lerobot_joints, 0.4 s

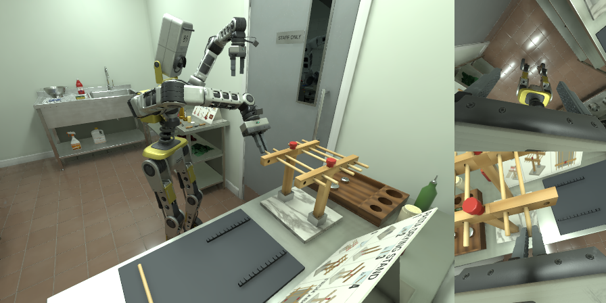R joints 110 22 -115 80 -109 78 -85, 620 -188 251, 53 -37 -76, -58 -82 0, 9. L joints 157 22 -126 79 -32 103 -137, 380 136 501, 0 0 -100, 0 -100 0, 110. Torso joints 480. Base. Camera 783 -926 602, -36 83 -44, 92 40 0
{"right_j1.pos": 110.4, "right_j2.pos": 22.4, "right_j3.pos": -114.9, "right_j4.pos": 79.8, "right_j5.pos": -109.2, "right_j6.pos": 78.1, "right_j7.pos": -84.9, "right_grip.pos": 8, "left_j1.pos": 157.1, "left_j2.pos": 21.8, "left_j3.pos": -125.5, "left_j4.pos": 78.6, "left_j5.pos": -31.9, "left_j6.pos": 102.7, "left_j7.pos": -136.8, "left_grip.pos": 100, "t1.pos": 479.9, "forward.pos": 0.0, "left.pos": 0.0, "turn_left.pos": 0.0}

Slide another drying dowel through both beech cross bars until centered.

{"right_j1.pos": 109.9, "right_j2.pos": 22.2, "right_j3.pos": -115.0, "right_j4.pos": 77.6, "right_j5.pos": -109.3, "right_j6.pos": 77.2, "right_j7.pos": -86.5, "right_grip.pos": 0, "left_j1.pos": 157.1, "left_j2.pos": 21.8, "left_j3.pos": -125.5, "left_j4.pos": 78.6, "left_j5.pos": -31.9, "left_j6.pos": 102.7, "left_j7.pos": -136.8, "left_grip.pos": 100, "t1.pos": 479.9, "forward.pos": 0.0, "left.pos": 0.0, "turn_left.pos": 0.0}
